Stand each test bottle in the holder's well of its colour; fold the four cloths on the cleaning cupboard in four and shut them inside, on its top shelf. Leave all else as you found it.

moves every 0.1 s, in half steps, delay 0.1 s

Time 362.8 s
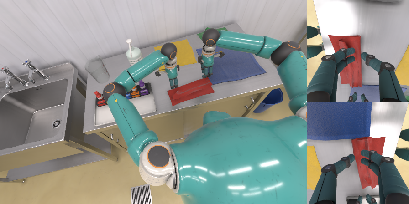C559 R545675389500600499518499402013t500484645i512515646m488515646e614629363 L499675376500600499482501598014t500516645i512485646m488486646e440622331

hold
L500500500
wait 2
R501508496t500505500i500496500m500496500 L510508492t500495500i500504500m500504500
R502516489500500502500 L521516485
R502520489t500504500m500496500 L525520484i500504500m500504500
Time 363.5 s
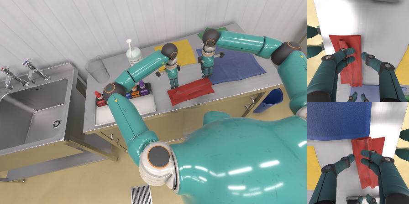C559 R545676388500600499518499402012t500485645i512514646m488514646e614629363 L500676376500600500482500598012t500515645i512486646m488486647e440622331

R502520491t500502499i500499500m500498500 L522520487t500496498i500503499m500504499
R502524491502500500500t500506497i500496498m500495498 L516524488t500499500i500501500m500501500
R501526494t500501500i500499500m500499500 L512524491
R500524498t500504499i500497499m500497499 L507524496t500501501
R500526498t500505498i500496499m500496499e503506497 L503526497
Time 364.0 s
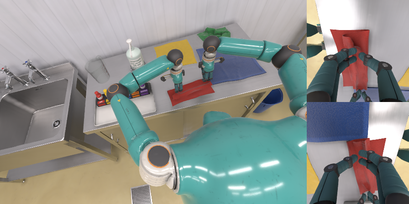C559 R546682386500600500518500402000t500492644i512510645m488508645e616633362 L506682372500600500482500598004t500510645i512489646m488490646e442625332

R500530500t500497501i500500501m500501501 L500530500
R500528500 L500528500
R500518500 L500520500
Rt500498501
Li500500501
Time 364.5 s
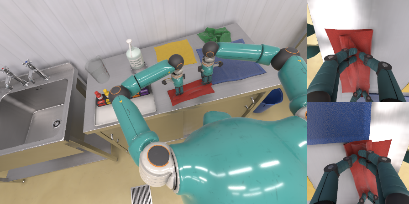C559 R546689386500600500518500402002t500490645i512509646m488509646e617636362 L506689372500600500482500598004t500511645i512490646m488490646e442629332

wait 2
R500502500
L500500500
R500502500 L500502500
R500502500
R500504500 L500502500
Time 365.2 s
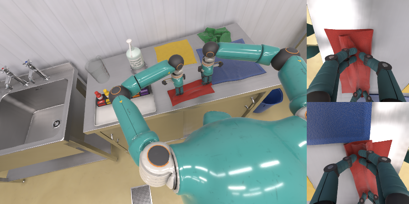C559 R546689386500600500518500402003t500489645i512509646m488509647e617636362 L506689372500600500482500598004t500511645i512490647m488490646e442629332

L500502500
R500502500
R500502500 L500502500
R499504506 L497504507
R497504513 L497504513
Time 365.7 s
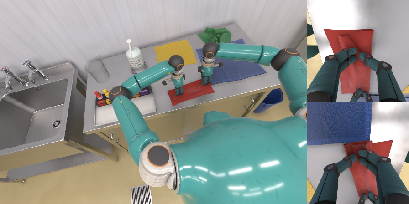C559 R546690386500600500518500402003t500489645i512509646m488509647e617636362 L506689372500600500482500598004t500511645i512490647m488490646e442629332

R495502515 L498502517
R495502515i500501500 L498500517
R498504517 L498502517
R498504517 L498502517
R498502517m500501500 L496502517
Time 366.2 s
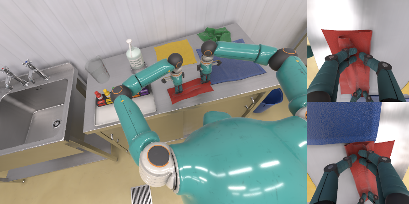C559 R545690390500600500518500402003t500489645i512510646m488509646e615636362 L505690376500600500482500598004t500511645i512490647m488490646e444629333

R498502517i500501501 L496502517
R496502517 L498502517
R496502517 L497502515
R498502517 L497502515i500499500
R498502517 L496502517
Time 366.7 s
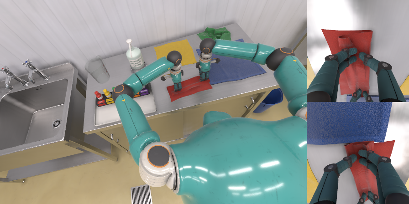C559 R544690394500600500518500402004t500489645i512510646m488510646e612636362 L504690380500600500482500598004t500511645i512490647m488490646e445629334

R496502517 L496502517
R497502515 L497500515
R498502511 L498500511
R499502504
hold
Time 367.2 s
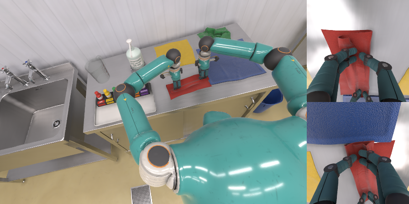C559 R544690398500600500518500402004t500489645i512510647m488510646e610635363 L504690384500600499482501598004t500511645i512490646m488490646e447629335

hold
R500492500i500501501m500500501 L500492500
R500484500 L500482500502500500500
R500480500 L500480500
R500484498500498500500t500496500i500503499m500504499 L500484500t500505500i500496500m500496500
R500492498t500487500i500512499m500512499 L502490498t500513500i500488500m500487500
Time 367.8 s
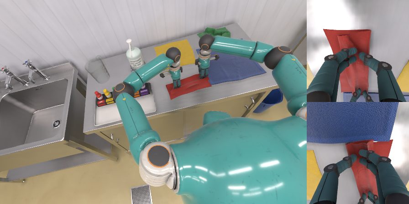C559 R544688398500600500518500402004t500489645i512511647m488510647e610634363 L504687384500600501482500598004t500511645i512490647m488490646e447628335

R501496496t500480500i500520499m500520499 L501496496t500520500i500480500m500479500
R502498491t500483500m500517500 L503498493
R503498487i500511500 L506498490502498500500t500510500m500489500
R504498483502500502500 L507498486
R505500478 L509500484
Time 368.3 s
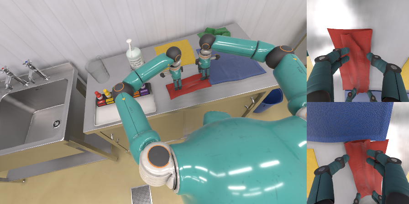C559 R544686396500600500519500402043t500469645i512529646m488529646e611633363 L505686383500600501482499598043t500531646i512471647m488470647e446627334

R505500474 L510500481
R505500474 L512500481500502502500
R502500483 L507500486
L503500495500500500500
R500500500
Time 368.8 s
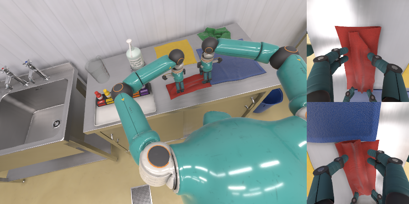C559 R545686390499600502518502402045t500468645i512531646m488530646e615634362 L507686378500600502482498598046t500532646i512469647m488469647e445627334

hold
hold
hold
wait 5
R500508500 L500508500
R500514500502502500500 L500516500
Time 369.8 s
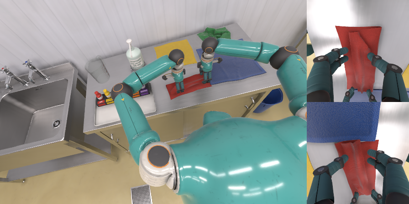C559 R545686390499600501519502402045t500468645i512531646m488530646e615634362 L507686378500600502482498598046t500532646i512469647m488469647e445627334

R500518500 L500518500
R500514500 L500516500
R500508502
hold
R500500500
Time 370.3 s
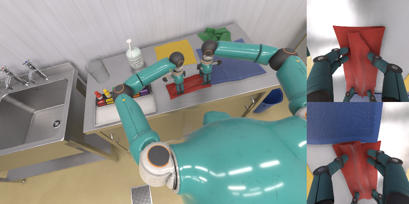C559 R545689390500600502518502402045t500468645i512531646m488530646e615636362 L507689378500600502482498598046t500532646i512469647m488469647e445629334

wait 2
R500504500 L500504500
R500506500 L500506500
R500508500 L500508500
R500508500 L500506500
R500508500 L500506500
